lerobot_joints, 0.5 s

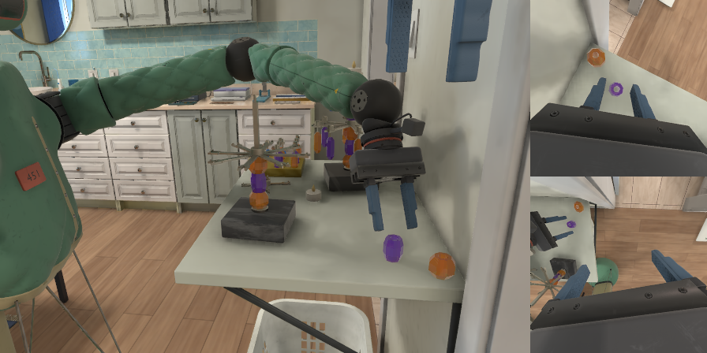R joints -24 133 33 94 128 -89 25, 731 -448 326, 0 0 -100, 0 -100 0, 110. L joints 105 12 -104 84 -60 50 -28, 805 -251 66, -1 -55 -84, -100 2 0, 44. Torso joints 476. Base. Camera 552 -799 345, 8 94 -32, 99 -9 -4
{"right_j1.pos": -23.6, "right_j2.pos": 133.0, "right_j3.pos": 32.9, "right_j4.pos": 93.6, "right_j5.pos": 128.5, "right_j6.pos": -89.1, "right_j7.pos": 24.5, "right_grip.pos": 100, "left_j1.pos": 105.2, "left_j2.pos": 11.7, "left_j3.pos": -104.1, "left_j4.pos": 84.4, "left_j5.pos": -59.5, "left_j6.pos": 50.3, "left_j7.pos": -27.7, "left_grip.pos": 40, "t1.pos": 475.6, "forward.pos": 0.0, "left.pos": 0.0, "turn_left.pos": 0.0}

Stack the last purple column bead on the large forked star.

{"right_j1.pos": -23.5, "right_j2.pos": 133.0, "right_j3.pos": 32.9, "right_j4.pos": 93.6, "right_j5.pos": 128.4, "right_j6.pos": -89.1, "right_j7.pos": 24.5, "right_grip.pos": 100, "left_j1.pos": 102.9, "left_j2.pos": 11.5, "left_j3.pos": -105.2, "left_j4.pos": 84.5, "left_j5.pos": -61.4, "left_j6.pos": 48.3, "left_j7.pos": -27.9, "left_grip.pos": 40, "t1.pos": 475.6, "forward.pos": 0.0, "left.pos": 0.0, "turn_left.pos": 0.0}
